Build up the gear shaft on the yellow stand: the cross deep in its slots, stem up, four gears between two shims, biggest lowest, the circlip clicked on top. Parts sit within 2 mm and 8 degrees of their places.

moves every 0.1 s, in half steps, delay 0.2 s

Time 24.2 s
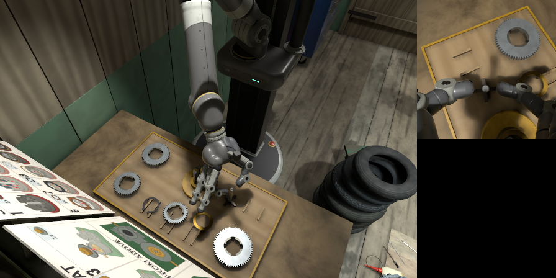C551 R524692355531580448414500449030t500470657i530623659m500524660r470623659e495563457

R500518500t500507498i500499501m500492496r500499501
R500516500t500501499i500502498m500496498r500502498
R499510501t500504498i500501499m500492497r500499501
Rt500499501i500504496m500505502r500503497
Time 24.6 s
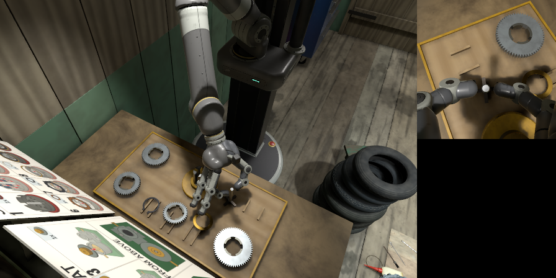C551 R524696355531580448414500449020t500476657i530620661m500519658r470622660e492566455

Ri500505496
Ri500505496
Rt500505500m500497501
Rt500506500m500496501
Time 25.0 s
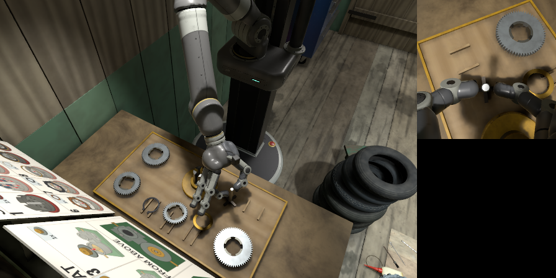C551 R524696355531580448414500449022t500476657i530623659m500521659r470622660e491567455

Rm500496500r500503497
Rt500504500m500495500
Rm500495500
Rt500498500m500495500
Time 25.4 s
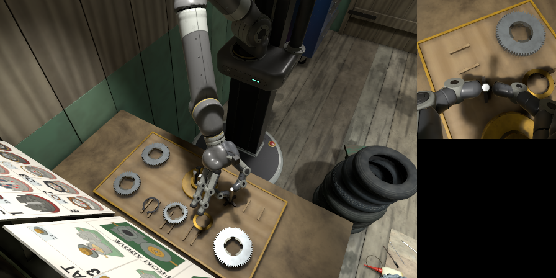C551 R524696355531580448414500449014t500481658i530623658m500518660r470622660e491567455

Rt500497500m500499500
Rt500501499i500501499m500497498r500503497
Rt500505498i500497502m500494496r500499501
Rt500507497i500493506m500491495r500495504
Ri500491507m500492496r500493506
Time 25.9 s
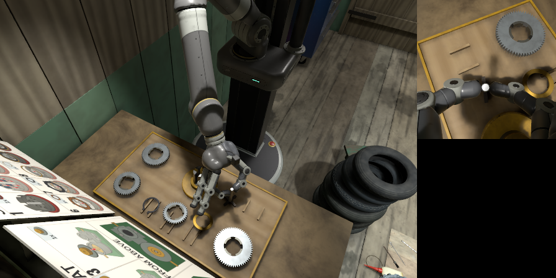C551 R524696355531580448414500449011t500480658i530623659m500514660r470621660e491567455

Ri500493505m500492496r500492506
Ri500494504r500493505
Rt500505498i500494504r500495503
Ri500494504
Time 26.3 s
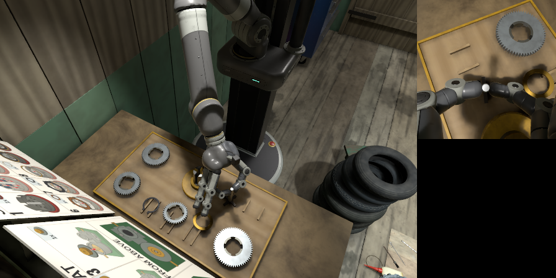C551 R524696355531580448414500449007t500482657i530611668m500513659r470611668e491567455

R500496500
R500482500
R500466500500504500500
R499448504500522500500
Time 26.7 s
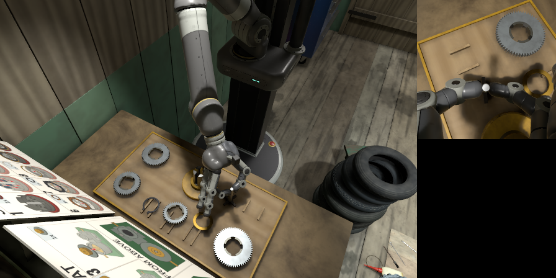C551 R524696355531580448414500449007t500483657i530605672m500513659r470603673e491567455

R496436507500538500500
R490436510500546500500
R486444511500546500500
R482458513500542500500
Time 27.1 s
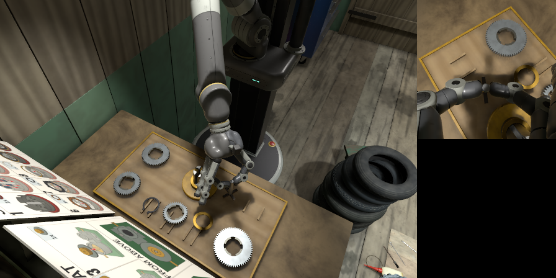C551 R523686355522580444407500464007t500483657i530605672m500513659r470603674e501558461

R479466513501538501500
R480474511501530501500
R486480509499522501500
R487490510500516500500
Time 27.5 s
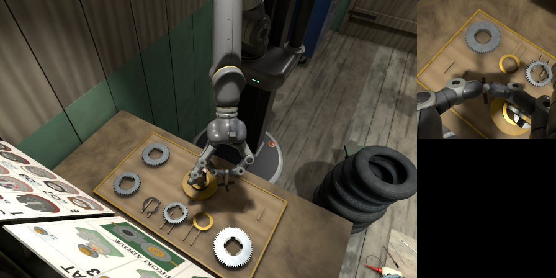C551 R518675358501580440400501498007t500483657i530605672m500513659r470603674e518548466

R489496508501512501500
R493494504501512501500
R490494507500514500500
R489492509500512500500
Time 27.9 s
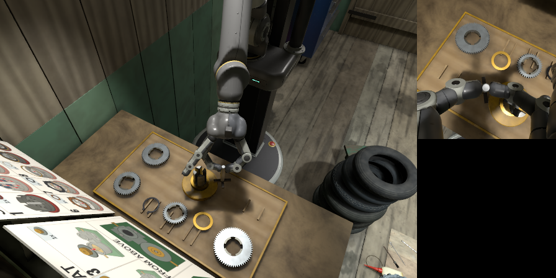C551 R515673360494580440401500511007t500483657i530605672m500513659r470603674e528545468

R487492507500512503500
R492494506501512501500e544498496
R490498507501514501500e544498496
R489496509500514500500e540500497
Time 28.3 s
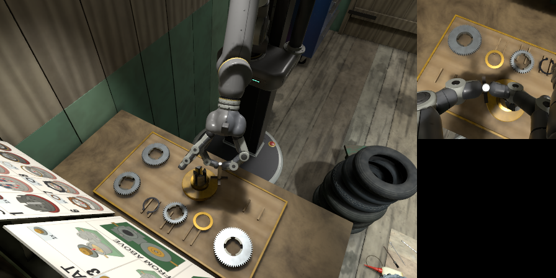C551 R513671361488580441402500520007t500483657i530605672m500513659r470603674e535544468

R489496508500512500500e537500497
R487496507500512500500
R487498507501514501500
R487498507501514501500
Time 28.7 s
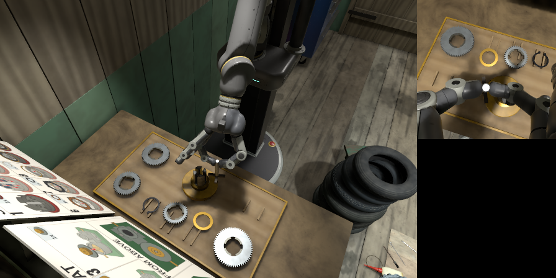C551 R510670363483580442405501530007t500483657i530605672m500513659r470603674e543543468

R486496509500514503500
R480498511499518501500
R476500513500522500500e547510490
R479498513500522500500e555514487
